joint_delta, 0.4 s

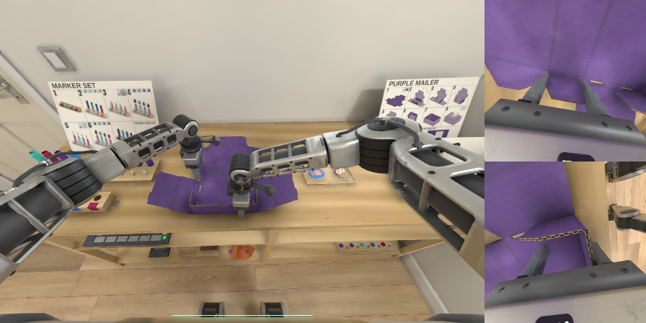R joints 75 10 -112 88 -107 66 -2, 385 1 813, 3 0 -100, -100 5 -3, 68. L joints 58 25 -70 67 62 -83 -51, 524 172 835, 0 0 -100, -100 -3 0, 65. Torso joints 471. Base. Head 0 49. Camera 116 0 1342, 66 0 -75, 0 -100 0

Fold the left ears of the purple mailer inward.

R487497499474516494476501 L481561473630433563588490 T499 B500500500
